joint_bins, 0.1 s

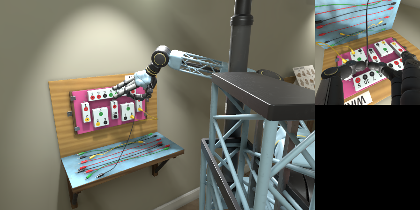R joints -72 72 106 92 -85 68 -27, -423 672 1057, -53 33 -78, -83 -38 40, 4, tips 0 -16 158, 30 102 174, 0 11 161, -30 105 172. Torso joints 337. Base. Camera -316 -412 1342, 2 96 -29, 100 -2 -1

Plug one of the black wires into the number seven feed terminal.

124 130 129 121 130 128 117 0 128 128 128 128 128 128 128 128 128 128 128 128 128 128 128 128
